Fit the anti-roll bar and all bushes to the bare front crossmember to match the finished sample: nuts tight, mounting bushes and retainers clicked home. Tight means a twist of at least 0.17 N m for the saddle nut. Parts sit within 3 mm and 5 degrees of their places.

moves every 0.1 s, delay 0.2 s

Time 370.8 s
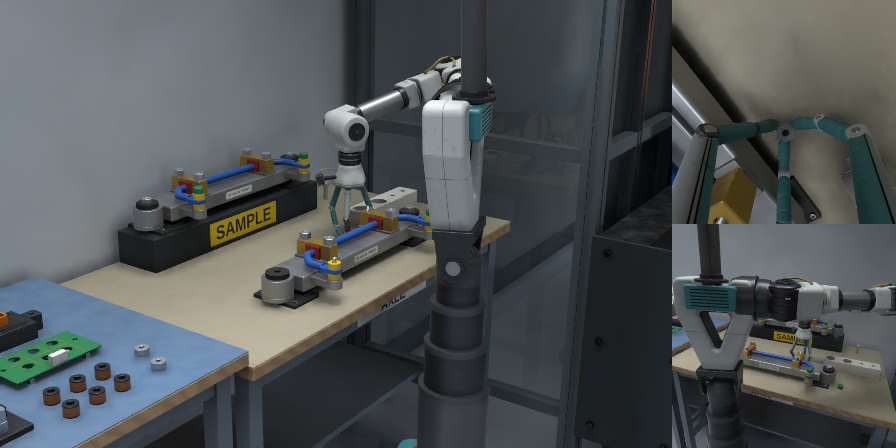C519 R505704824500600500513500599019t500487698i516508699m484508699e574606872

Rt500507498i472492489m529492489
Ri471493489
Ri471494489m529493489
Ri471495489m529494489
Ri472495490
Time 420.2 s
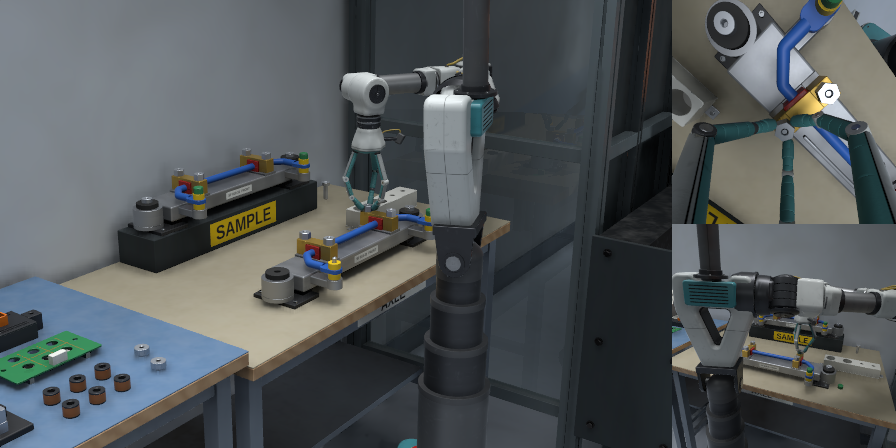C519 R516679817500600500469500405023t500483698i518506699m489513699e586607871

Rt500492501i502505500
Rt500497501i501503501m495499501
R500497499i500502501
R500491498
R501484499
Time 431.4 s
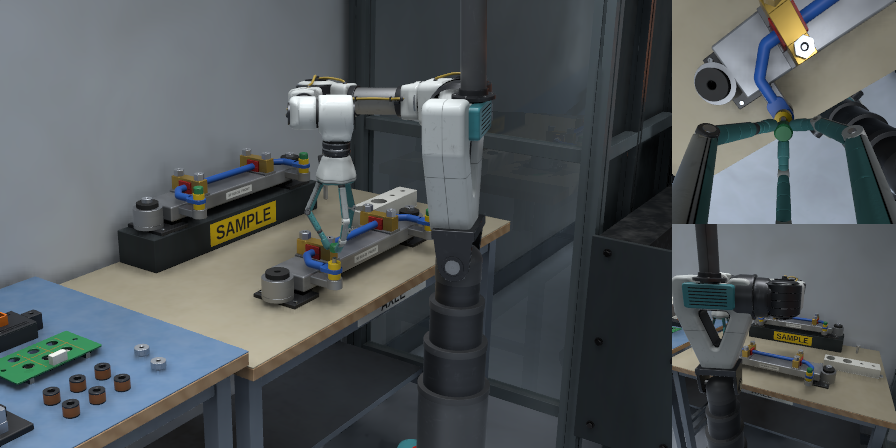C519 R498674727499600500599501487018t500485699i512507699m486507699e485611814

R499503500500500499500
R498508502
R498511502
R499511501
R500510499
R501509498
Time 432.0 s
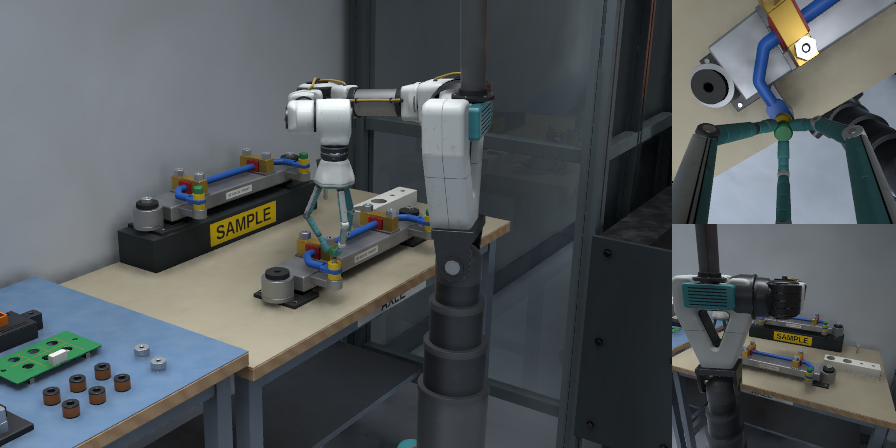C519 R498676728500600500599500487018t500485699i512507699m486507699e485612815

R501506499
R501503499
hold
hold
hold
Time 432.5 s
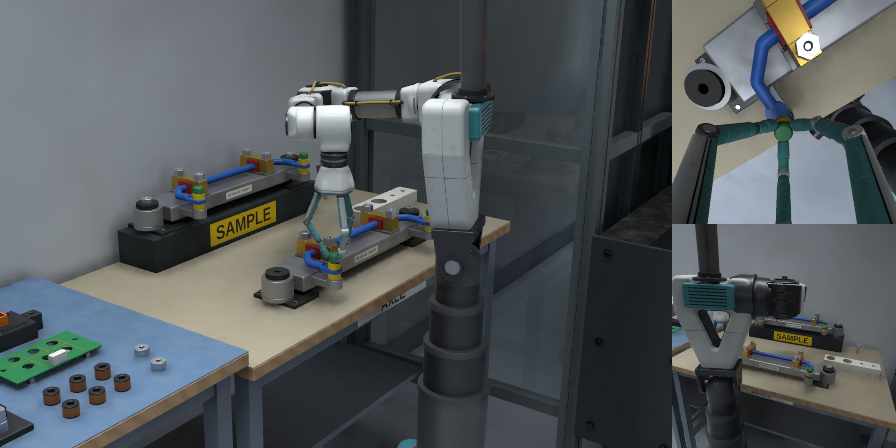C519 R498679728500600500599500487018t500485699i512507699m486507699e486614816

Rt500522492i473484487m529482485
Rt500535485i458476476m543474474
Rt500537483i456474473m546472471
R500500499m546472471
R500503499
R501506499
R501509499i456474473
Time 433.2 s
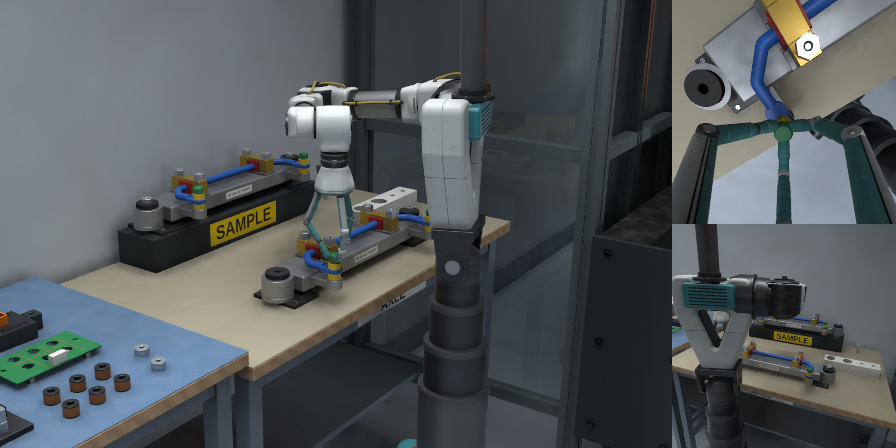C519 R498680728500600500599500487016t500486698i511507699m486508699e486615816

R501510499
R501510499
hold
Rt500537483i456474473m545474474
R500508499501500499500
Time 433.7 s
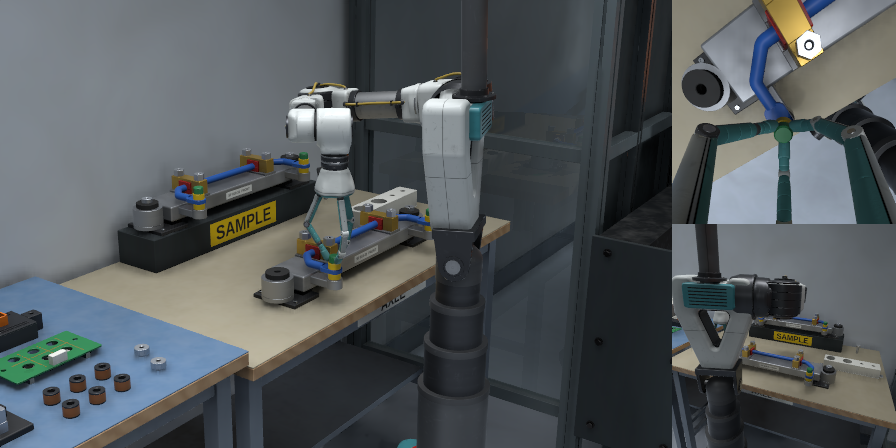C519 R498681728500600499599500487016t500486698i511507698m486508698e486615816

R500505499
R501501499
R501497499
R501495499
R501495499
Rm546473472
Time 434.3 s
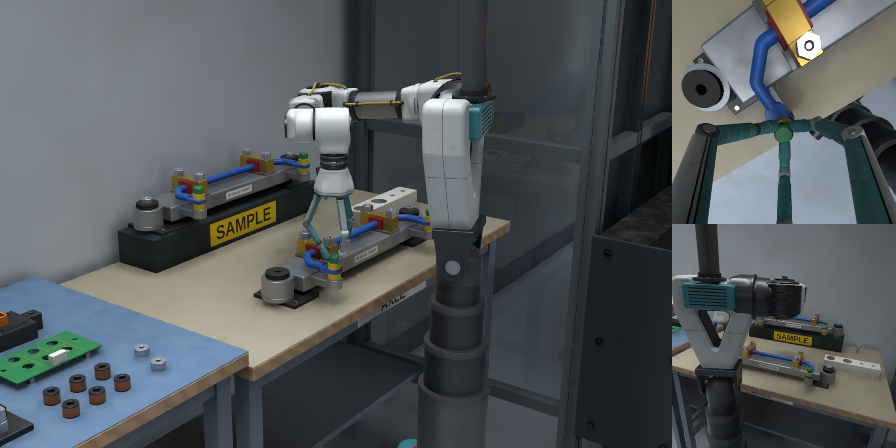C519 R497680728501600500599499487016t500486698i511507698m486509698e486615816

hold
hold
R501497499
R501499499t500528488i465479481m536479481
Rt500510496i488493495m513492495
Rt500499500i501500500m499500500
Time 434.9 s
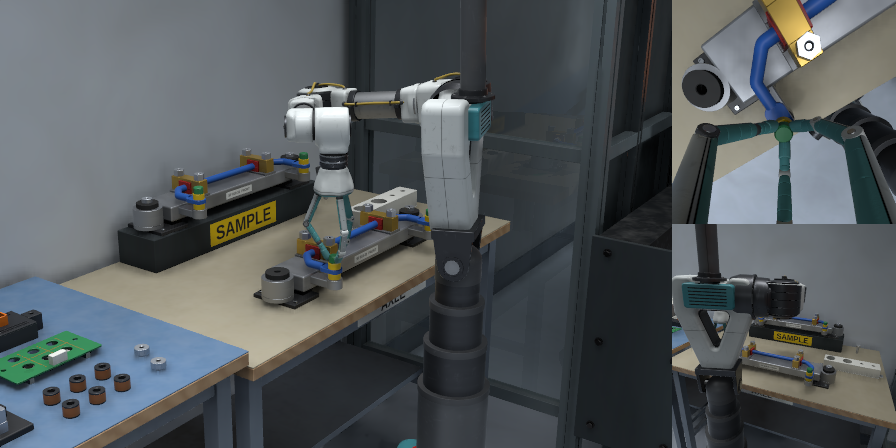C519 R497680728501600500599499487016t500486698i511507699m486509699e486615816

Rt500499500i501501500m499501500
Rt500499500i501501500m499501500
Rt500499500i501501500m499501500
Rt500497500i503502500m498502500
Rt500497500m498502500
Ri503502500m498501500
Rt500498501i504501500
Rt500498501
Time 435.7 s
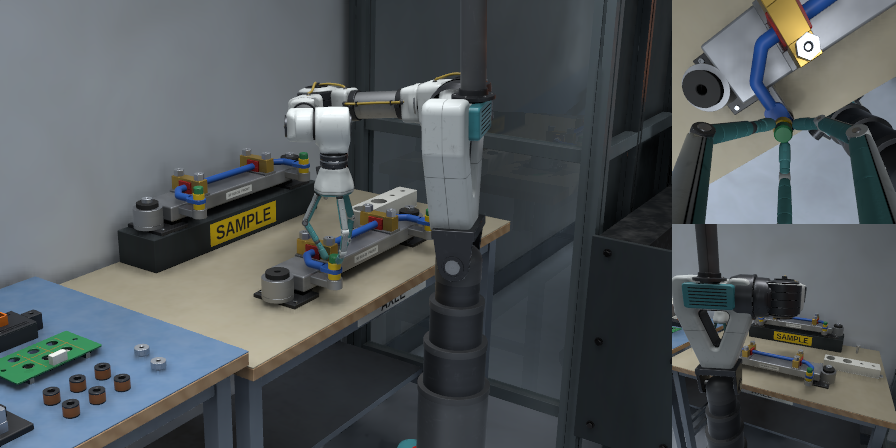C519 R498680728501600500599499487027t500481698i516510699m482512699e486615816

Rt500498501m499500500
Rt500498500
hold
Rt500499500
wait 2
R501492498
R501484499
R500474504
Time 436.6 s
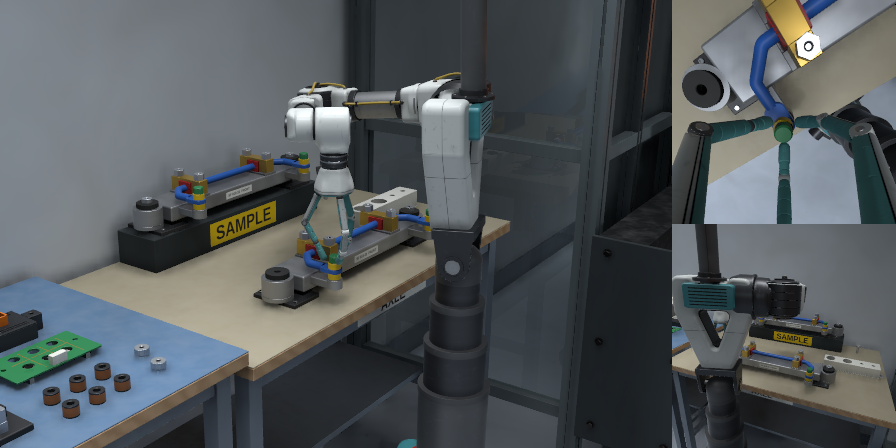C519 R498680728501600500599499487033t500477699i519511699m480512699e486615816

R500466511
R499456521
R499448529e517460532
R499446535e524454539
R499450539t500497500i503502500m497501500e530458544
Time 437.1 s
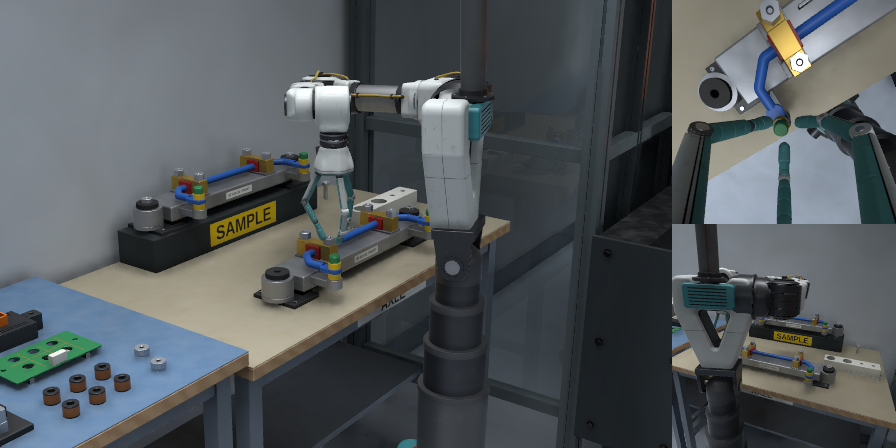C519 R497668733500600500599500487033t500477699i519511699m480512699e487609819

R499462546
R499475553i503502500
R498487561e554496558
R498494566e564496560
R498498569e570499557
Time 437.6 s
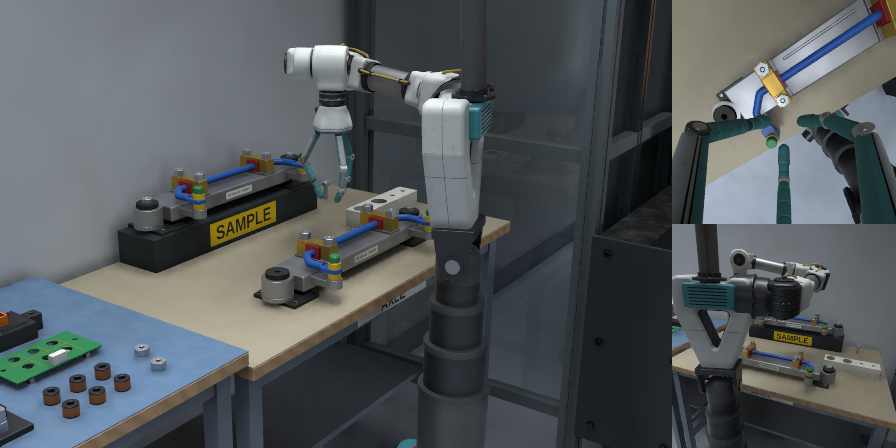C519 R496651752500600500599500487039t500474699i522513699m478513699e499595836

R499499569e570506549
R498499569e570509542
R498499569
R498499570
R498499569
